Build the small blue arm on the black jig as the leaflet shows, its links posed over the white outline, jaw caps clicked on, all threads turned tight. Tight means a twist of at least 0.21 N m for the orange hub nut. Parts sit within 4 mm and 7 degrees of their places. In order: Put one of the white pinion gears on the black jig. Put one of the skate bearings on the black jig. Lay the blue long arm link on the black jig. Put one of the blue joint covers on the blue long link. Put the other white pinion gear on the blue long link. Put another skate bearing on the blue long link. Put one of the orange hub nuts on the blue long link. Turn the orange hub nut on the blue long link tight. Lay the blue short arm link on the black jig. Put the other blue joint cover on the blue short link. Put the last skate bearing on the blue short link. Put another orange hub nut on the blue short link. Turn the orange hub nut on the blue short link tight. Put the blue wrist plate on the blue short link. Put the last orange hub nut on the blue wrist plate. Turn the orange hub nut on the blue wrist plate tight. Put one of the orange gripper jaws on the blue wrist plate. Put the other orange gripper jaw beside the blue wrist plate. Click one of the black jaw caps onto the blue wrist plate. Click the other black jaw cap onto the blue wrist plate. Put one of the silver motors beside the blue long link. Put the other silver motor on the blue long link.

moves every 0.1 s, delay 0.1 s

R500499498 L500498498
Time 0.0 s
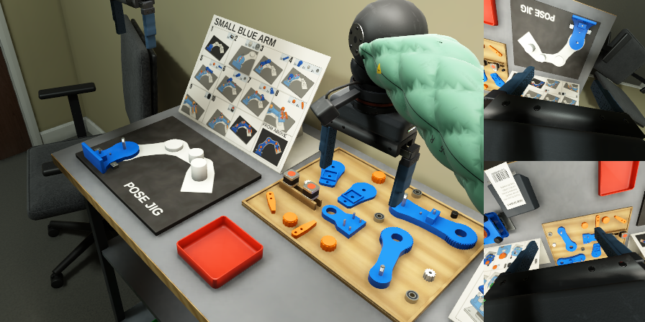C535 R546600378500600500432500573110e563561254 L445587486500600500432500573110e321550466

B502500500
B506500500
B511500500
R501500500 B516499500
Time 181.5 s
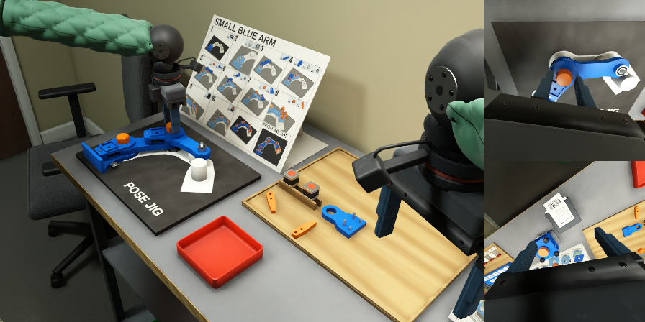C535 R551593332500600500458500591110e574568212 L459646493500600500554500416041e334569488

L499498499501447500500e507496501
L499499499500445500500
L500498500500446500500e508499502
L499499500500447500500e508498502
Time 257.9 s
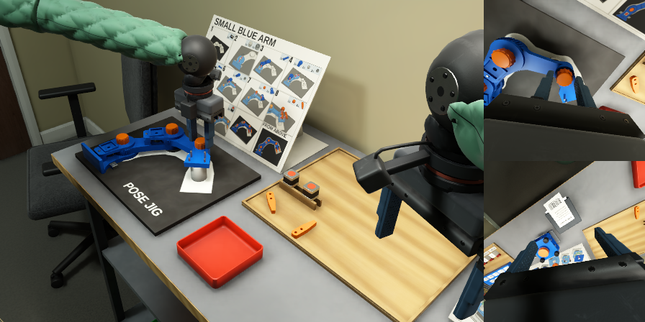C535 R551593332500600500458500591110e574568212 L479646474500600500585500448041e356565491

L499499500500446500500e507497500
L498499499500445500500
L499497499500446500500e507497500
L499498500500445500500
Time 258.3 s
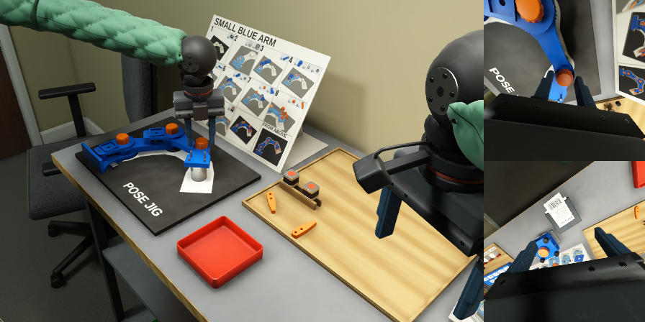C535 R551593332500600500458500591110e574568212 L479646474500600500596500528041e356564491

L499499500500445500500e508496500
L498500500500445500500
L499498500500446500500e507496500
L499499500500446500500
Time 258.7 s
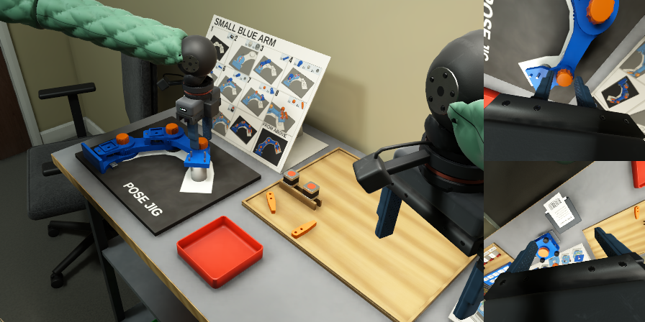C535 R551593332500600500458500591110e574568212 L479646474500600500543500590041e356562491

L499498500500446500500e507497500
L499499499500446500500
L499498499500445500500e507497500
L499499499500445500500e506496500
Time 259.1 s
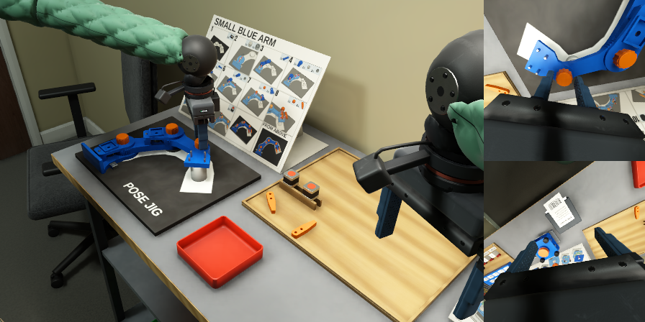C535 R551593332500600500458500591110e574568212 L479646474500600500463500593041e357560490

L499499500500446500500e506496500
L499499500500445500500e506496500
L499498500500445500500
L499498499500446500500e506496500
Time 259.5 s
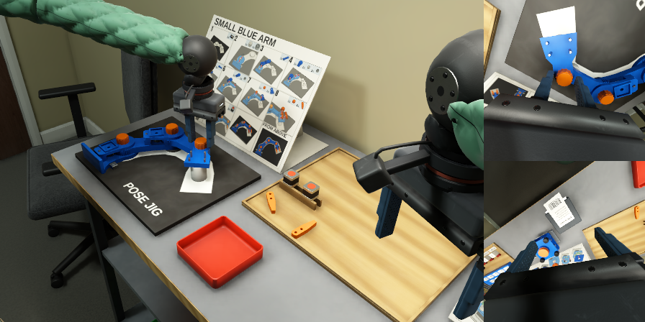C535 R551593332500600500458500591110e574568212 L479646474500600500406500534041e357558490

L499499499500447500500
L499499500500453500500e508494499
L499499500500460500500
L499498500500471500500
